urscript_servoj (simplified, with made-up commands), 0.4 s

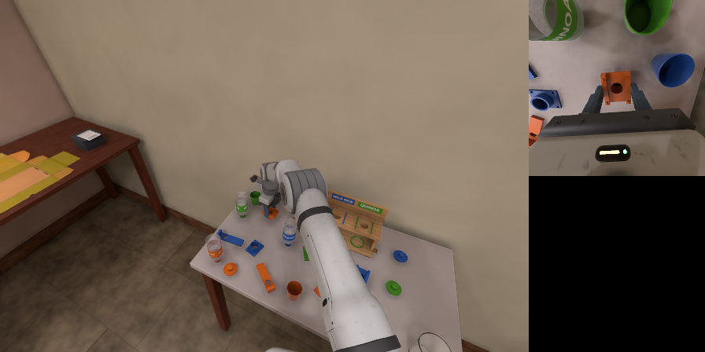R joints -23 73 54 0 53 -46, 714 276 45, 0 -1 -100, 94 -35 0, 49. Torso joints 576. Base. Camera 7 166 856, 75 14 -65, 19 -98 0
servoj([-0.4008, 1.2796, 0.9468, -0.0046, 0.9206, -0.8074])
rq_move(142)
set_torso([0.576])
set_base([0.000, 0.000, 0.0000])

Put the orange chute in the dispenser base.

servoj([-0.3940, 1.2014, 0.9988, -0.0040, 0.9460, -0.7711])
rq_move(165)
set_base([0.000, 0.000, 0.0001])
